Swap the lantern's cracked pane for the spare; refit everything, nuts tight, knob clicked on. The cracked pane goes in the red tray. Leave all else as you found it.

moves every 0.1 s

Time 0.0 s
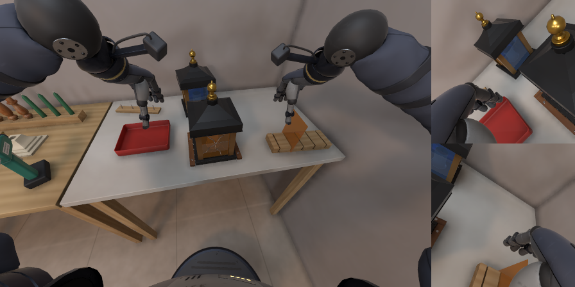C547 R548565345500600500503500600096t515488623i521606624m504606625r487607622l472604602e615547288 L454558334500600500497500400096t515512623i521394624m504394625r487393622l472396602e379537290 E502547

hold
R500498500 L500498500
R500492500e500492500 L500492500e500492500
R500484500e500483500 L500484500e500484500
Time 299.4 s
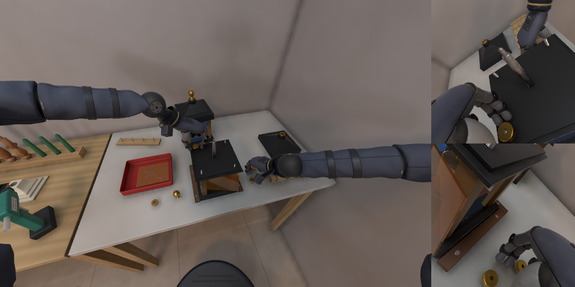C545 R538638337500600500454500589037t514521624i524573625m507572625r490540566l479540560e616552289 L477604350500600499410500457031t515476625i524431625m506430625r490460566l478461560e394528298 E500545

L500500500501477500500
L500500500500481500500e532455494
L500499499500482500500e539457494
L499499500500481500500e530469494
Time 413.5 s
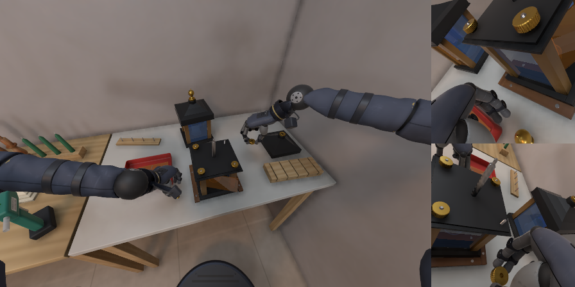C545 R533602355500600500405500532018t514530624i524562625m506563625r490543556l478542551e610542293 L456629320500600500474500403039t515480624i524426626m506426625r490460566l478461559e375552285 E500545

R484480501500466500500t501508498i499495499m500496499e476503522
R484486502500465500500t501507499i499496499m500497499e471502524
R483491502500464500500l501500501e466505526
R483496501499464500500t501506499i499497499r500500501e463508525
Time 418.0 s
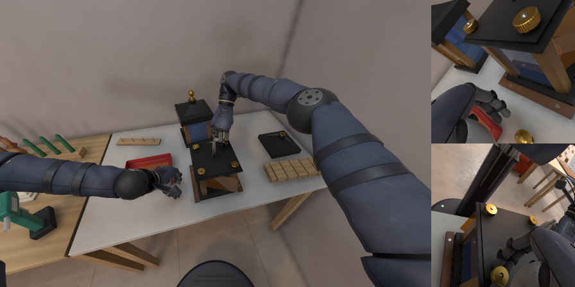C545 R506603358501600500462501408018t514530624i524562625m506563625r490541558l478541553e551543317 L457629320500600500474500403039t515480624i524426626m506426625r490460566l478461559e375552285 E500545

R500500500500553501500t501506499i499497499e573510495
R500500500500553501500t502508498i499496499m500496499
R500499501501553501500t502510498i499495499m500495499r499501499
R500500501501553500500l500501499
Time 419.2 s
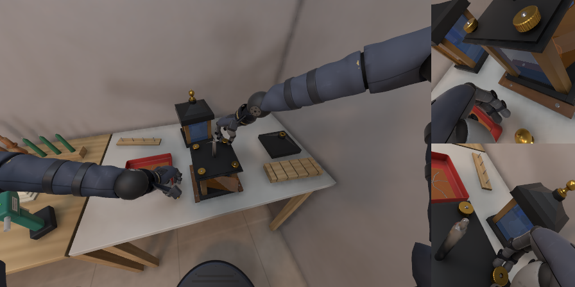C545 R506603358500600500427500569020t514528624i524562625m507564625r490541561l479540555e574509300 L457629320500600500474500403039t515480624i524426626m506426625r490460566l478461559e375552285 E500545

R501500500500517499500t502511498i499495499m500495499l500500499e481485495
R501500500500517500500t502513497i499493498m499494498r500501498e488492497
R501500500500519500500t502511497l501501498e489494498
R501500500500525500500t501508498i499494498m500495498r500501497l501501498e497502502
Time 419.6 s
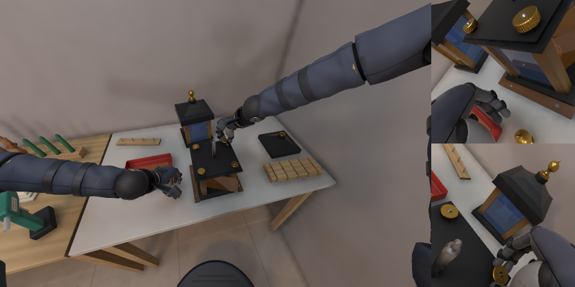C545 R506603358500600500447500585018t515530624i524563626m506564625r490542560l478540554e568504298 L457629320500600500474500403039t515480624i524426626m506426625r490460566l478461559e375552285 E500545

R500500501500532500500t500506498i499495498m500496498l500501498e504512508
R501500501500537500500i499495499m500496499r500500498e505520513
R501500501500544500500t501506499i499496499m500497499e500527518
R501500501501550500500t501510498i499494499m500496499e493534522
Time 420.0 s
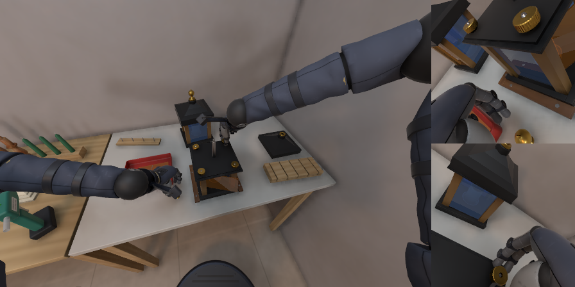C545 R506603358500600500498500600019t515529624i524562626m506563625r490542557l478541552e569512304 L457629320500600500474500403039t515480624i524426626m506426625r490460566l478461559e375552285 E500545

R500500500501552500500t501511497m500496498r500501499l500500499e487542525
R501500500500553500500t501510498i499495499m500497499e480544523
R501500500499553500500t501507498i499497499
R501500500499553499500t502505499i499498499m500498500r500499501l501500501
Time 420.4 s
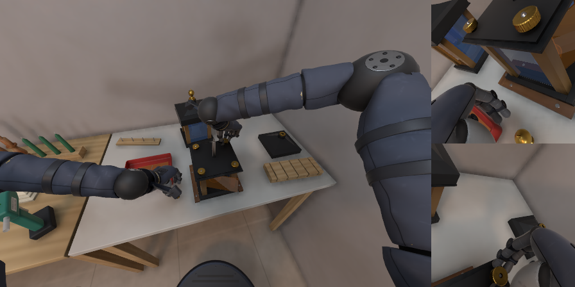C545 R506603358499600500568500573019t514529624i524562626m507563625r490543557l478541551e560527312 L457629320500600500474500403039t515480624i524426626m506426625r490460566l478461559e375552285 E500545

R501500500500553499500t501505499m500499500r500499502l501500502
R500500499500553500500t501504499i499499499r500499503l501499503
R500500500500552500500r500499503e472531506
R501500500500552500500t501503499m500499499r500499503l500499503
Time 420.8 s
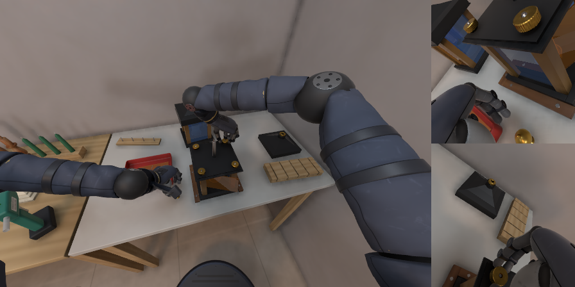C545 R506603358500600501600500504020t514528624i524563625m507564626r490542560l479540554e546537315 L457629320500600500474500403039t515480624i524426626m506426625r490460566l478461559e375552285 E500545

R501501499500553500500t502506499i499497500m500498499e472517500
R500500499500548500500t501506499i500498500l500500501e473503496
R500499500500529500500t500502500i500499500m500500501r500500499l500500499
Rt500499500i500501499m500501500
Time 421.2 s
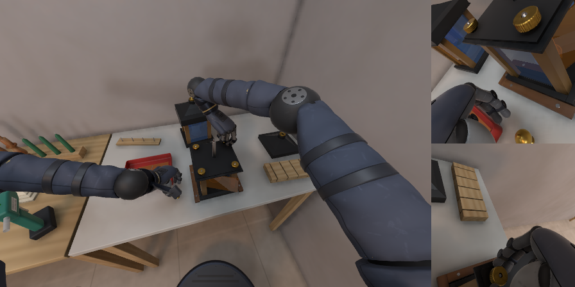C545 R506603358500600500583500444020t514528624i524563626m507564626r490541561l478540556e537542315 L457629320500600500474500403039t515480624i524426626m506426625r490460566l478461559e375552285 E500545

R501501500t500497500i500502499m500502500
Rt500496500i500504500m500504500
Rt500496500i500505500m500505500
Rt500498500i500504500m500504500r500500501l501500501
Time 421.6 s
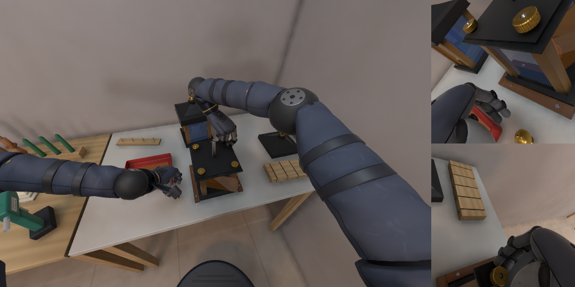C545 R506603358500600500582500443028t514524624i524567625m507568626r490541561l478540555e536542315 L457629320500600500474500403039t515480624i524426626m506426625r490460566l478461559e375552285 E500545

Ri500503500r500500502l501500502
R501500500500495500500t501500500r500499504l501499503
R501500500500477500500e512497502
R500500500500458500500r500500502l500500502e525501504
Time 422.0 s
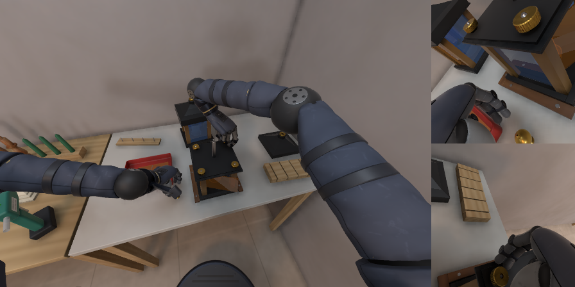C545 R507604358500600500589500455031t515523624i524570625m507570626r490540564l479539558e538542315 L457629320500600500474500403039t515480624i524426626m506426625r490460566l478461559e375552285 E500545

R499499500501449500500r500500502
R500499500501447500500l500500501e527478499
R501499499500447500500l500500501
R501500499500448499500
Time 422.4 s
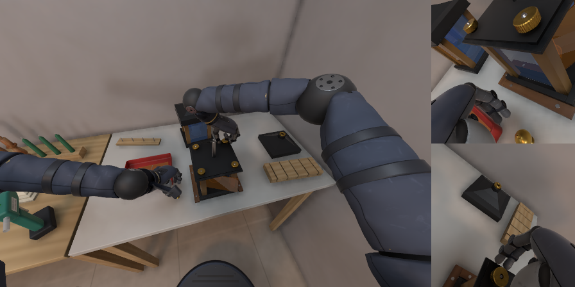C545 R506603358500600501598500521031t515523624i524570625m507570626r490540566l479539559e551535315 L457629320500600500474500403039t515480624i524426626m506426625r490460566l478461559e375552285 E500545

R500500499500448500500
R500500500500447500500
R500500500499447500500
R501500499500448500500e546496489
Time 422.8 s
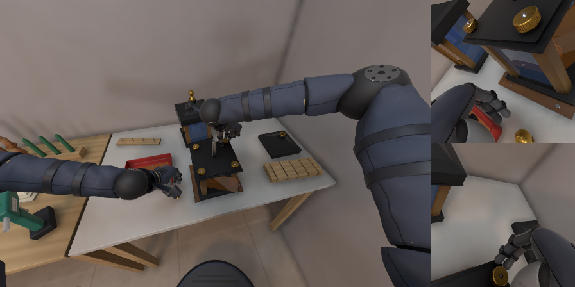C545 R506604358501600500547500588031t515523624i524570625m507570626r490540566l479539559e568532313 L457629320500600500474500403039t515480624i524426626m506426625r490460566l478461559e375552285 E500545

R500499499500448500500
R500500499500448500500e544504486
R501500500499451501500
R501500501499454501500e531508488
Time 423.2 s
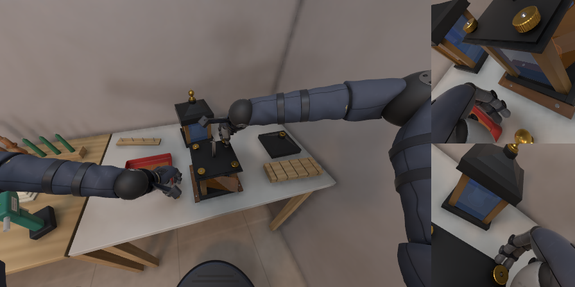C545 R506603358501600500473500596031t515523624i524570625m507570626r490540566l479539559e586533307 L457629320500600500474500403039t515480624i524426626m506426625r490460566l478461559e375552285 E500545

R501500501500458501500
R500500501500462501500
R500500502500465501500
R501500502499466501500e505516501
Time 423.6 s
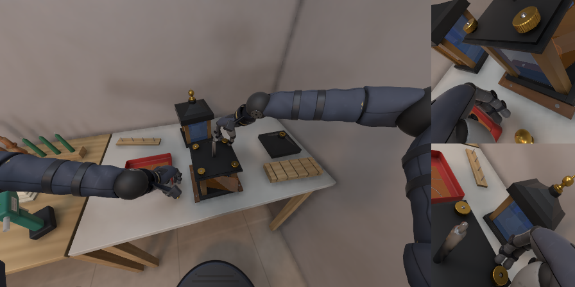C545 R506603358501600501429500570031t515523624i524570625m507570626r490540566l479539559e593537305 L457629320500600500474500403039t515480624i524426626m506426625r490460566l478461559e375552285 E500545

R501501501499466500500
R500500500500465500500
R500501500500461500500e489526510
R500500500500456500500
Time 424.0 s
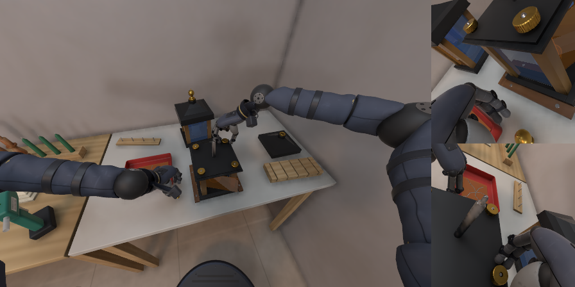C545 R506603358501600500402501519031t515523624i524570625m507570626r490540566l479539559e592547307 L457629320500600500474500403039t515480624i524426626m506426625r490460566l478461559e375552285 E500545

R499500500500452500500
R499501500500449500500e458514518
R499500500500447500500
R500500500501447499500
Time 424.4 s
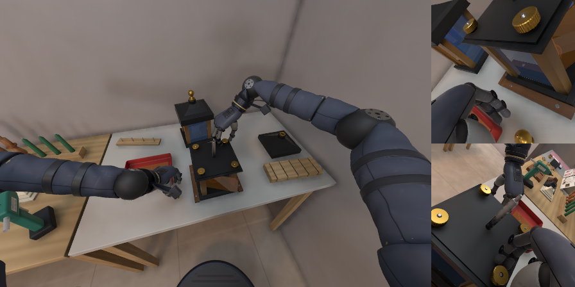C545 R506603358500600500410500457031t515523624i524570625m507570626r490540566l479539559e576554314 L456629320500600500474500403039t515480624i524426626m506426625r490460566l478461559e375552285 E500545

R500500500501447499500
R500500500500447499500e432494507
R500500500500453498500t500505500i500496500m500494500
R500499500501464498500
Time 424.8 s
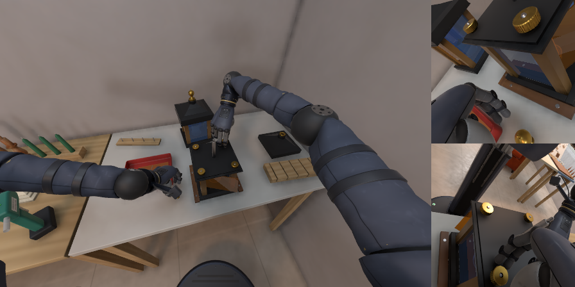C545 R506604358499600500472499404030t515524624i524569625m507569626r490540566l479539559e551553317 L457629320500600500474500403039t515480624i524426626m506426625r490460566l478461559e375552285 E500545

R500500500501472498500t500505500i500495500e465488496
R501500500501475498500t500505499i499498500m499497499e468479495
R501499501501478499500t502519494i499492498m499492496r500500498l500500498e472481494
R501499500500487499500t502526490i498489496m499488494r500500497l501500497
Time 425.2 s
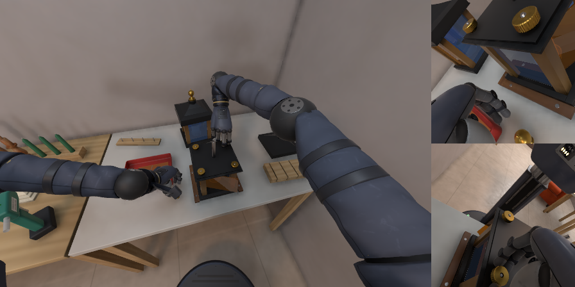C545 R506604358500600500509500400019t516529624i523564625m506563625r490540566l479539559e537547316 L457629320500600500474500403039t515480624i524426626m506426625r490460566l478461559e375552285 E500545

hold
Rt501527490i498488496m500487495r500500497l501501497
R501498499t502529488i498486495m500485494r500500497
Rm500486494l500500498
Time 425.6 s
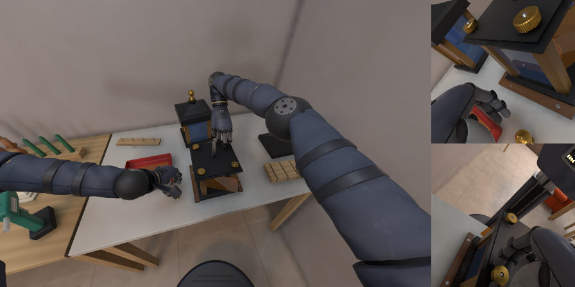C545 R506604358500600500513500401017t516531624i523563625m506562625r490540562l479540555e536547315 L457629320500600500474500403039t515480624i524426626m506426625r490460566l478461559e375552285 E500545

Rt501526490i499489497m499487495r500500497l500500498
R501499500501505500500t500520493i499492497m499491496l500500498
R501499499501524500500t499514496i499495499m500494498r500501497l500501498
R501499499500543500500t499507498i499498499m501496498l500501498e547501505
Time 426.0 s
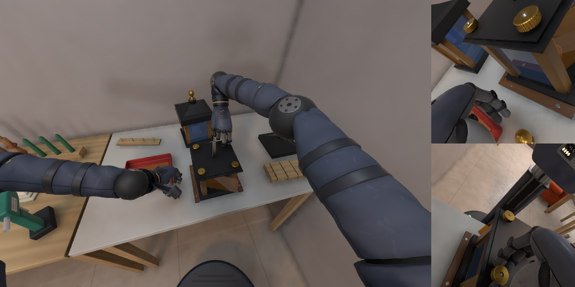C545 R507604358501600501499501400018t515530624i524563625m506563625r491540559l479540553e540546316 L457629320500600500474500403039t515480624i524426626m506426625r490460566l478461559e375552285 E500545

R501499500500551501500m501497499r499501498
R500499500500553501500t501507499i500499500l500501499e567501499
R500499500500554501500t502509498i500497499m500494498r499501499
R500499500500554501500t503516495i499493498m499490496r500502500
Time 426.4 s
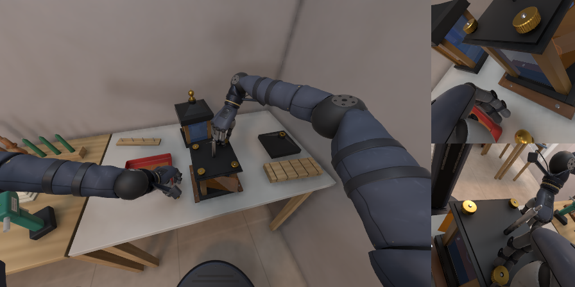C545 R506604358501600500430501428019t514530624i524564625m507564625r490541557l478541551e566547316 L457629320500600500474500403039t515480624i524426626m506426625r490460566l478461559e375552285 E500545

R500499500501553501500t503519494i499492498m499489496r500502499e557487484
R500499500501553501500t502517494
R500499500501554501500t501517495e538472480
R500499500501553501500t501515496m500491497e523459480
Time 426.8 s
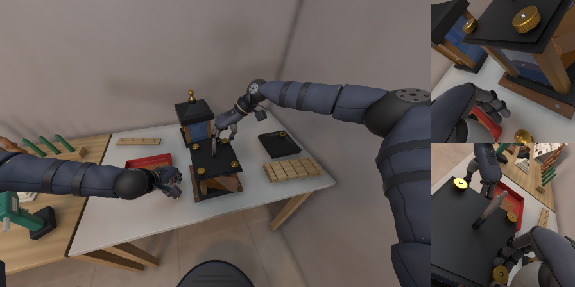C545 R506604358502600500400502498018t515531624i524563625m506563625r490543556l478542551e586539309 L456629320500600500474500403039t515480624i524426626m506426625r490460566l478461559e375552285 E500545

R500499500501548501500t501514496i498493498
R499499500501543501500t501512496i498495498m500493497e481439484
R499499500500536501500t501508498i499497499m500495498
R500499500500526501500t501506499i500498500m500496499
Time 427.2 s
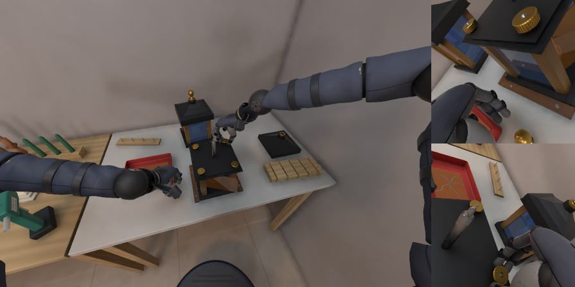C545 R506604358501600500418500558019t515530624i523563625m506563625r490543556l478542551e580515302 L457629320500600500474500403039t515480624i524426626m506426625r490460566l478461559e375552285 E500545

R500499500500519500500t501508498m500495498e464465490
R501499500500517500500t501508498e475478493
R501500500500517500500t501506498i499498499m500496498r500500501l500500501e485489496
R500500500500517500500t501504499i499499499m500497499r500499502e489493497
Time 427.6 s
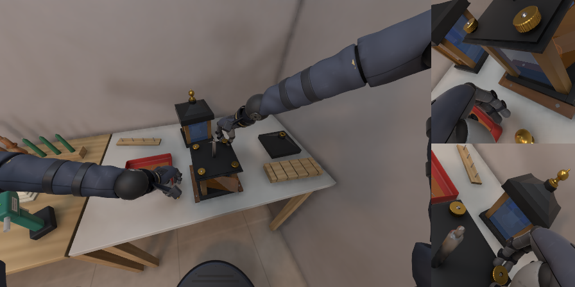C545 R506604358500600500436500577019t515530624i524564625m507564625r490543556l478542551e570505299 L457629320500600500474500403039t515480624i524426626m506426625r490460566l478461559e375552285 E500545

R500499500500519500500r500499503l501499502e490495498
R500499500500525500500t501507498i499497499m499495498l501499502e498502502
R500500500500532500500t501511497i499494498m499493497r499500500l501500501e505512508
R500499500500537500500t501513497m499492497r500501498l500500499e506519513
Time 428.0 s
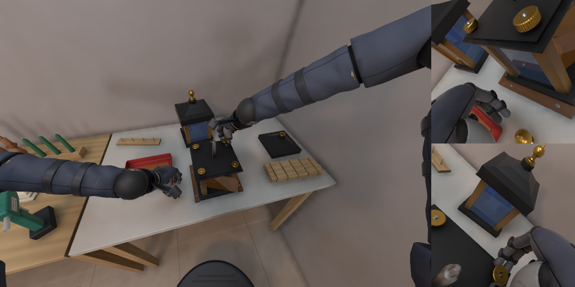C545 R506604358500600500461500592019t515529624i523564625m506564625r490542559l479541553e569506300 L457629320500600500474500403039t515480624i524426626m506426625r490460566l478461559e375552285 E500545

R500499501500543500500t501515496i499493498m500491497l500501498e500527518
R500499501500549500500t502519494i499491498m500490496r500501498e493535522
R500499500501553500500t502521493m500490496e487542524
R501499500500554500500t502519494m499491496r500500499e480544523
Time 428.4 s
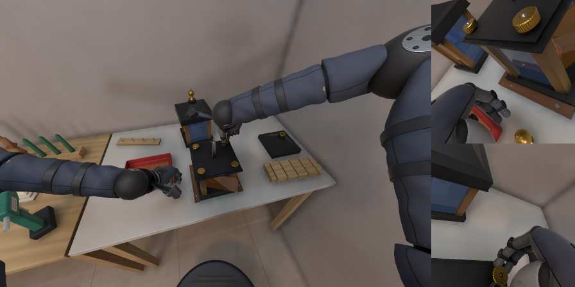C545 R506603358500600501535499594018t515530624i524563625m506562625r490543557l478542551e567521309 L457629320500600500474500403039t515480624i524426626m506426625r490460566l478461559e375552285 E500545

R501500500500553500500t502516495i499494498m499493497
R501500500500553500500t501512497i499496499m500495498l500500499
R501499500500553499500t501509498i499498500m500496499
R500499500499553500500t501508498i499499499m500497499
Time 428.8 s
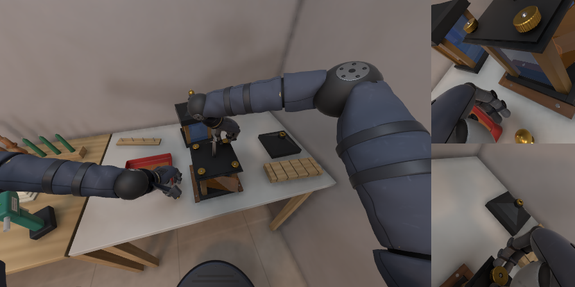C545 R506603358500600501591500542019t515529624i523563625m506563625r490543556l478542551e553532314 L457629320500600500474500403039t515480624i524426626m506426625r490460566l478461559e375552285 E500545

R500499501499553500500t501506499m500497499l501500501e472531505
R501500500500553500500t501505499i500499500m500498499r500499502l501499502
R501500499500553500500t502504499i500499500r500499503l501499503e471516500
R500500499500547500500t501505499r500500501l500499501e472501496
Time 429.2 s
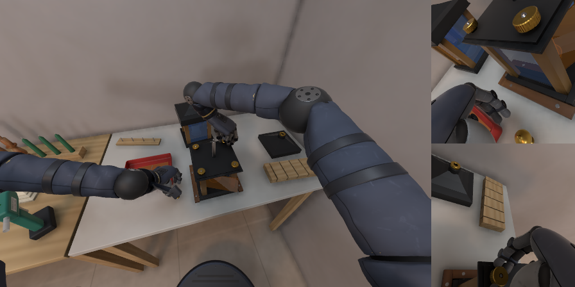C545 R506604358500600500597500475020t514528625i523563625m506563626r490542557l479541552e541542315 L457629320500600500474500403039t515480624i524426626m506426625r490460566l478461559e375552285 E500545

R500499500500528500500t500502500m500499500r500501499l500501499
R501500500500510500500t500499500i500501499m500501500l500501499
R501501500t500498500i500502500m500502500r500500498l500501499
Rt500497500i500504500m500504500r500500499
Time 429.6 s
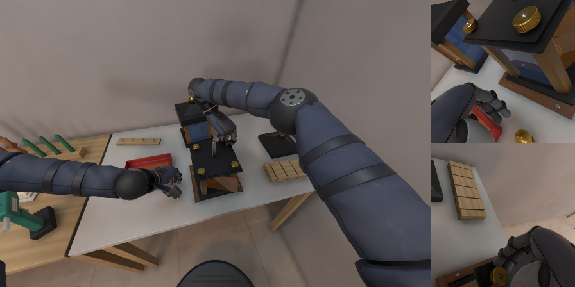C545 R506604358500600500582500443023t514526625i523564625m506564626r490543557l478542552e536543315 L457629320500600500474500403039t515480624i524426626m506426625r490460566l478461559e375552285 E500545

Rt500496500i500505500m500506500
Rt501497500i500503500r500499502l501498503
Rr500498507l500499503
R501500500500495500500t501500500i500501501r500498506l500498505
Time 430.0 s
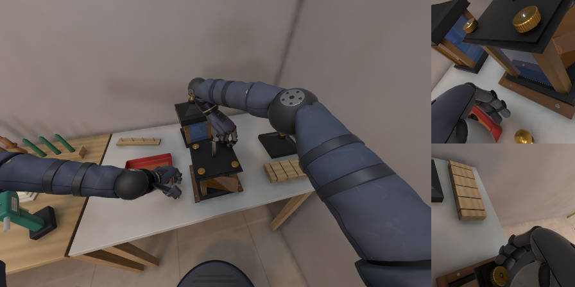C545 R506604358501600500582500443031t515523625i523569625m506570626r490541559l478540554e536543315 L457629320500600500474500403039t515480624i524426626m506426625r490460566l478461559e375552285 E500545

R501500500500476500500r500499503l500499503e513497502
R500500500500458500500r500500502l500500502e525500504
R499499500500449500500r500500502l501500502
R500499500500447500500e529478498
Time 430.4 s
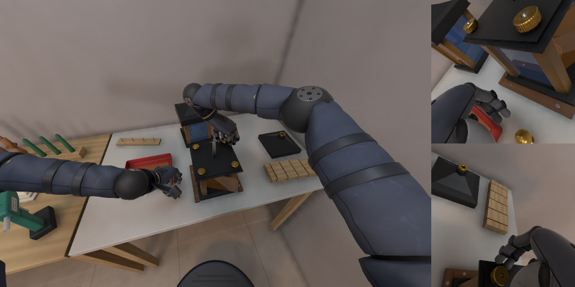C545 R506604358500600500598500481031t515523625i523570626m506570626r490540563l478540557e545541316 L457629320500600500474500403039t515480624i524426626m506426625r490460566l478461559e375552285 E500545

R501499499500447500500r500500502
R500499499500448500500l500500502
R500500499500448500500
R501500500500448500500
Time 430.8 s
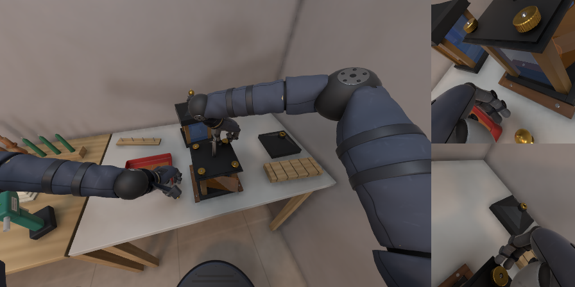C545 R506604358500600501577499564031t515523625i523570626m506570626r490540566l479539559e559533314 L457629320500600500474500403039t515480624i524426626m506426625r490460566l478461559e375552285 E500545

R501500499500448500500
R500500499500447500500e546496489
R500500499499447500500
R500500500499448500500e545504486
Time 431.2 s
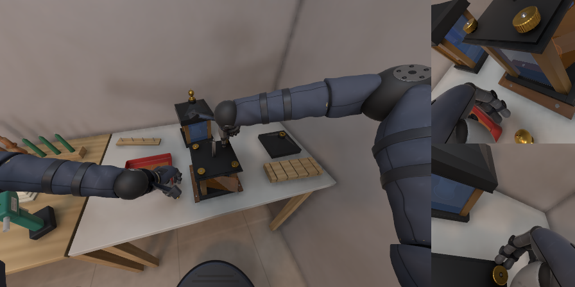C545 R506604358501600500519499598031t515523625i523570626m506570626r490540566l479539560e578531310 L457629320500600500474500403039t515480624i524426626m506426625r490460566l478461559e375552285 E500545

R501500500500451501500
R501500501500454501500e531507488
R501500501500458501500
R500500501500462501500
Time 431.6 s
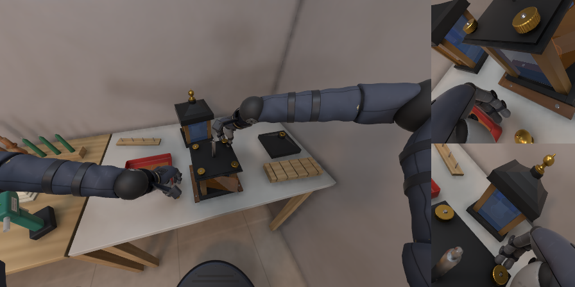C545 R506604358501600501444500583031t515523625i523570626m506570626r490540566l479539560e591534305 L456629320500600500474500403039t515480624i524426626m506426625r490460566l478461559e375552285 E500545

R500500501499465501500
R500500502499466500500e505516501
R500500501500466500500
R500500500500466500500
